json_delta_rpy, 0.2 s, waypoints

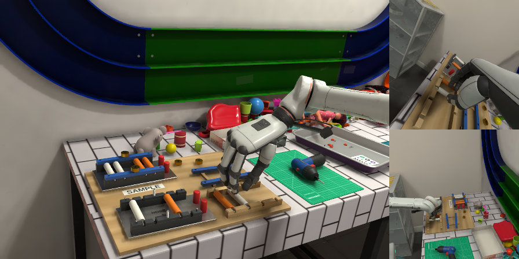R 546 68 66, 12 14 -98, 18 97 16, 20, tips 21 46 177, 34 87 179, 9 87 178, -14 57 94, -30 56 84. Camera -23 685 539, 73 -58 -37, -60 -80 7

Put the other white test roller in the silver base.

{"arm": {"position": {"x": 0.5, "y": 0.3, "z": -12.1}, "grip": 0.14, "thumb": {"thumb_x": -0.6, "thumb_y": 0.4, "thumb_z": 0.0}, "index": {"index_x": 0.0, "index_y": 0.1, "index_z": 0.0}, "middle": {"middle_x": 0.0, "middle_y": -0.2, "middle_z": 0.0}, "ring": {"ring_x": -0.1, "ring_y": 0.2, "ring_z": -0.6}, "little": {"little_x": 0.4, "little_y": 0.0, "little_z": 0.0}}}
